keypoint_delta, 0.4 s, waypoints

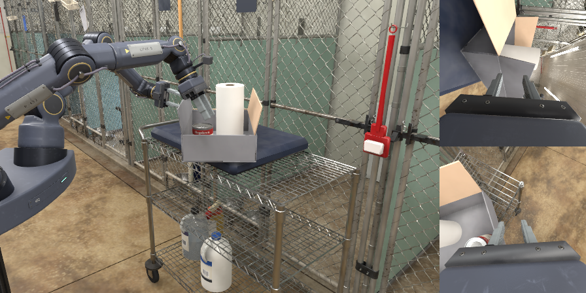R -36 259 1064, 48 87 -13, -27 0 -96, 36. L -179 301 1496, 84 15 -53, 14 -99 -7, 44. Camera 1371, 0 33 95, 100 0 0

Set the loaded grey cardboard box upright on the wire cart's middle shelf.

R492554551515484525543484530 L524583577510443549527442513
